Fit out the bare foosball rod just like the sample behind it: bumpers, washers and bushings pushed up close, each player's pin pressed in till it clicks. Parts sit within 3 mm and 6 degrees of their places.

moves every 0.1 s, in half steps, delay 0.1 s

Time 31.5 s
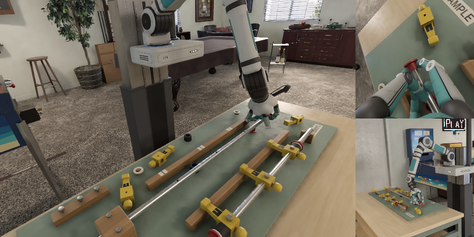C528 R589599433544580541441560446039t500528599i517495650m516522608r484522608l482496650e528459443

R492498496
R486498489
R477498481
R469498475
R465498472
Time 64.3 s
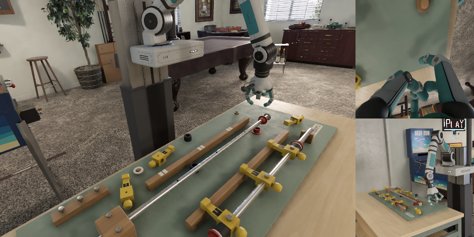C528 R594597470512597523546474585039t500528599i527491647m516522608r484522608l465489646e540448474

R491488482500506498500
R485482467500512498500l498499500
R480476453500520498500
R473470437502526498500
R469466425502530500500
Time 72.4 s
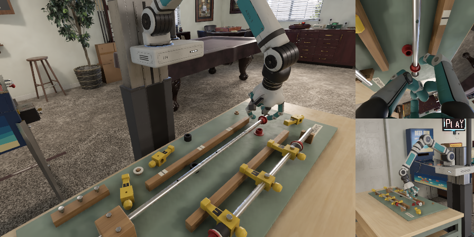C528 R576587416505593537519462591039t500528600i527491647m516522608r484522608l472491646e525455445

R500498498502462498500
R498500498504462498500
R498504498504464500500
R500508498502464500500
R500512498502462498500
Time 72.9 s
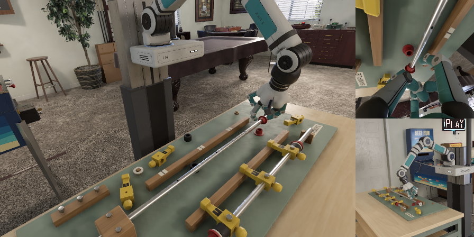C528 R576587415492592540487460591039t500528599i527491647m516522608r484522608l472491646e529460444

R500518498502464498500
R498522498502466498500
R500520498502470500500
R498518498502476500500
R498514500502484500500
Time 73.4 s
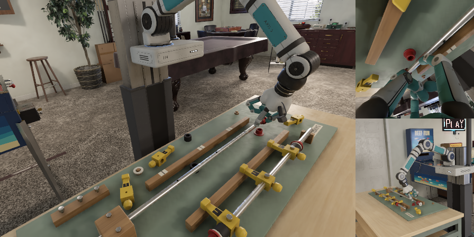C528 R576592414480591537459458581039t500528599i527491647m516522608r484522608l472491646e534467444

R498510500500490498500
hold
R496500500500498500500
hold
hold
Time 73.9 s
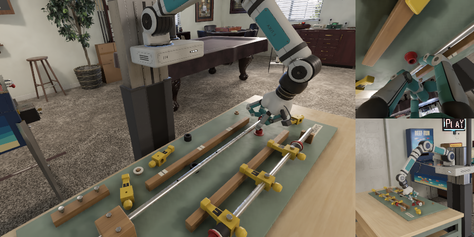C528 R576595414477591536452458577039t500528600i527491647m516522608r484522608l472491646e535469444

hold
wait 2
R498502500
R498508500
R498518500
R498524498
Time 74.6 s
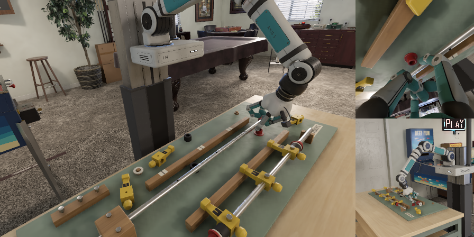C528 R576597414477590536452457577039t500528599i527491647m516522608r484522608l472491646e535470443

R498524498
R496520500
R496512504
R494506508
R494502510
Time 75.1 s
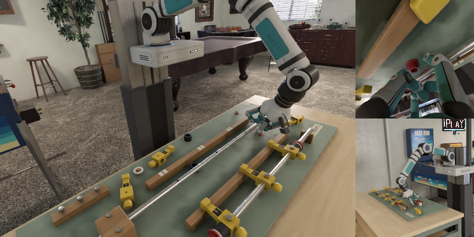C528 R576602414477590536452457577039t500528600i527491647m516522608r484522608l472491646e536475442

R494500508
hold
hold
hold
Ri494502501l506502501
hold
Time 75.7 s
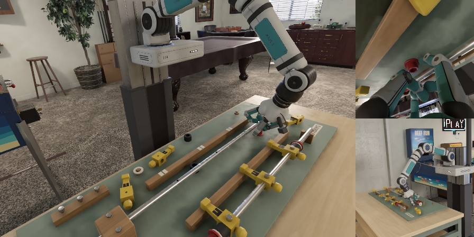C528 R575603416477591536452458577039t500528600i527491647m516522608r484522608l473491646e536474443

Ri494502501l506502501
Ri494502500l506502500
Ri494502500l506502500
Ri493502500l506502500
Ri493502499l506502500
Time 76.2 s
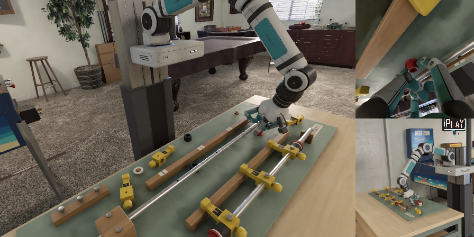C528 R575602415477591536452458577039t500528599i520494649m516522608r484522608l480494648e536474443

Ri492502499l507501500
Ri490501497l508499499
Rl509499498
hold
hold
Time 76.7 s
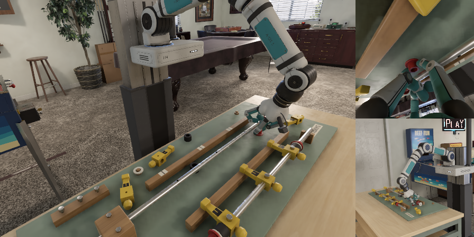C528 R575602415477591536452458577039t500528600i518495650m516522608r484522608l482496650e536474443

hold
R498500498
R498500496
R502500492
R505498488
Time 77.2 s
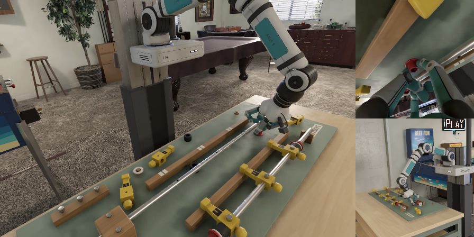C528 R576602415477591536452457577039t500528599i518495650m516522608r484522608l482496650e536474443

R505496486
R505494486
R504488490
R502480492
R500472496
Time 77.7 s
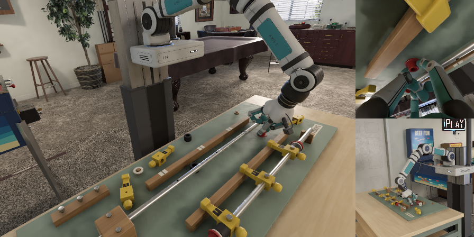C528 R578601412477590536452457577039t500528600i518495650m516522608r484522608l482494651e537476442

R498464500
R498458506500504500500
R501452512500506500500
R503454526500512500500
R506458536500518500500
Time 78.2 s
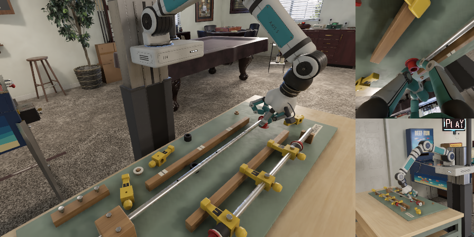C528 R578590413478591536454458578039t500528599i518495650m516522608r484522608l482494651e535469444

R510466548500526500500
R513474561502532500500
R515482569502536500500
R517492571500538500500
R517502573500538500500
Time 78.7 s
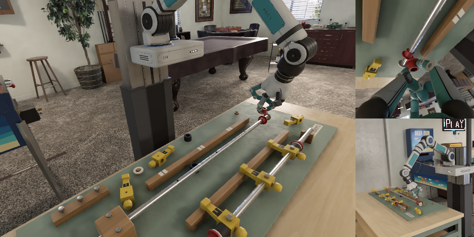C528 R582584428489591541478458588039t500528600i518495650m516522608r484522608l482494651e533458450

R517510573502538498500
R515514573502538498500
R515518573500538500500
R515522573500538500500
R517524573500538498500
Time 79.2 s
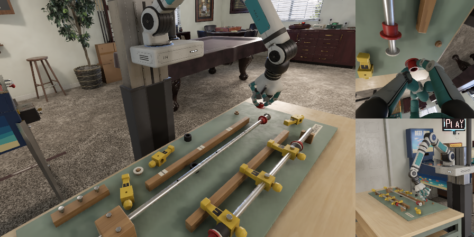C528 R588588448503591542510458590039t500528599i518495650m516522608r484522608l482494651e534451457

R515524571500536498500
R513522567500534500500
R511520559500530500500
R510516546500524498500
R507510532502518498500
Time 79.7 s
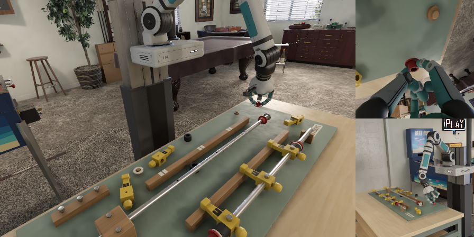C528 R593595466516591539537458583039t500528599i518495650m516522608r484522608l482494651e537449465

R503504520502512498500
R500502510500506500500
hold
hold
hold
hold
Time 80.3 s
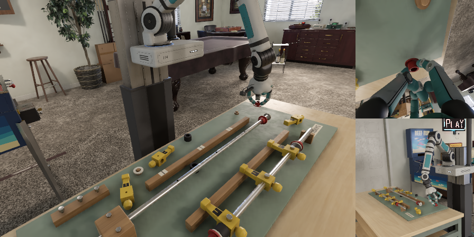C528 R594596469519591538543458580039t500528600i518495650m516522608r484522608l482494651e538449468

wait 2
R498502502500500498500
R498508502500500494500
R496514502498500492500
R496518500498500492500
R498518502
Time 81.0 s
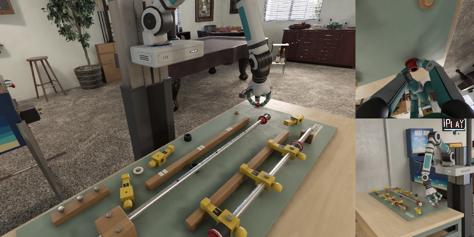C528 R594598469523590537541456580039t500528599i518495650m516522608r484522608l482494651e539450467

R498514500498500498500
R498508500498500498500
R496504502
hold
R498500500
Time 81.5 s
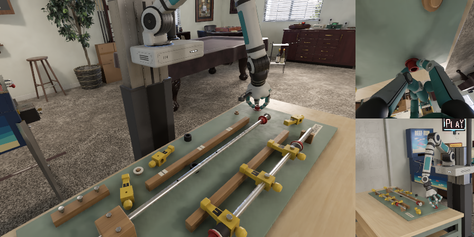C528 R594602470525590537540456581039t500528599i518495650m516522608r484522608l482494651e540453466

hold
R498498500
Ri506498500l494498500
hold
Ri506497500l494498500
Ri506497500l494498500
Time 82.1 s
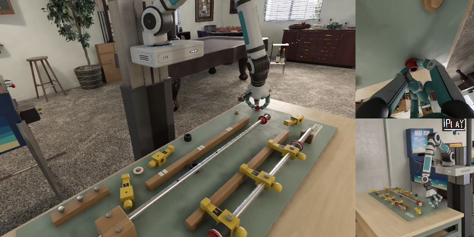C528 R594602470525590537540456581039t500528600i521494650m516522608r484522608l479493651e540453466

Ri506497500l494498500
Ri506498499l494498499
Ri503499499
Ri501500498l498500499
Ri499500498l500500498
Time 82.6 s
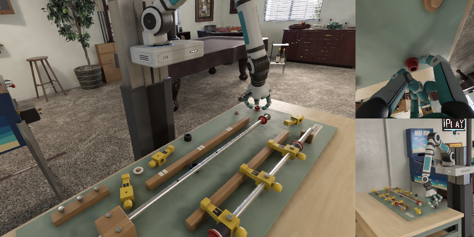C528 R594602470525590537540456581039t500528599i528491649m516522608r484522608l471490650e540453466

Rl501501498
Ri499500499l502501498
hold
Rl501500499
hold
R498492500
R498486500
R494480498
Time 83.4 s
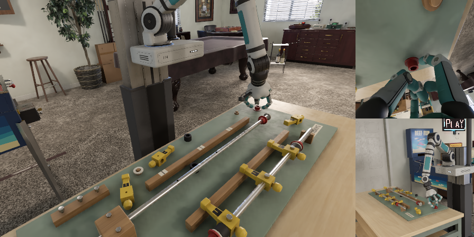C528 R594601469525590536540456581039t500528599i527491647m516522608r484522608l473491647e540452466

R492474496500502500500
R485470485500508500500
R477470477502514500500
R466474462502520502500
R456480452500526502500
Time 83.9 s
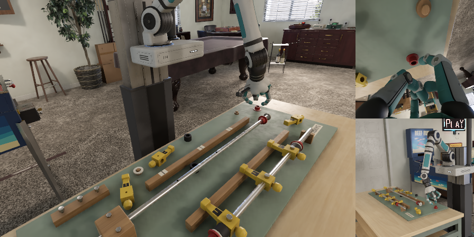C528 R590594466527590535546456577039t500528600i527491647m516522608r484522608l473491647e536447466

R447488444500532502500
R443492437500534502500
R439494433502536502500
R439494433502536502500
R439496433500536504500
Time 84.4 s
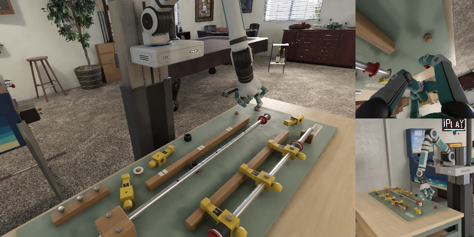C528 R577592449535590527568456559039t500528599i527491647m516522608r484522608l473491647e525442459

R439496433500536504500
R441496433500538502500
R441498433500538502500
R439500435500536504500
R439500435500536504500
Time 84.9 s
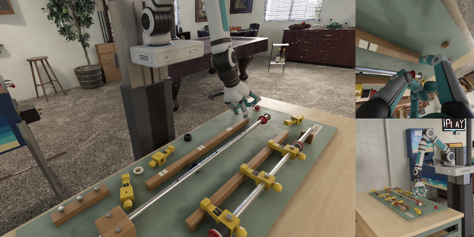C528 R561591430540591514585458532039t500528600i527491647m516522608r484522608l473491647e515440451

R441500433500536504500
R441500433500536502500
R441500435500538502500
R441500435500538504500
R441500433500536504500
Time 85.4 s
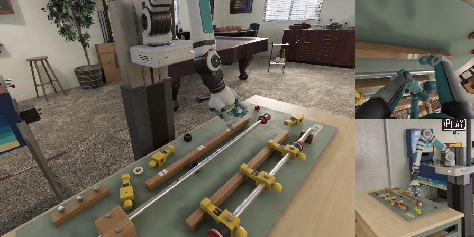C528 R546592412540592501592460501039t500528599i527491647m516522608r484522608l473491647e504439445

R441500433502536502500
R441500433502538502500
R443500433500538504500
R443500433500536504500
R443500435500536504500
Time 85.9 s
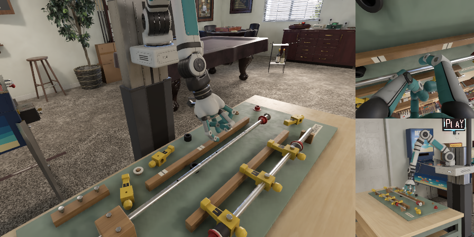C528 R530592394536593489588462470039t500528600i527491647m516522608r484522608l473491647e496441440

R441500433500538504500
R443502435500536502500
R445504437500536502500
R447506440500534504500
R454508448500528504500
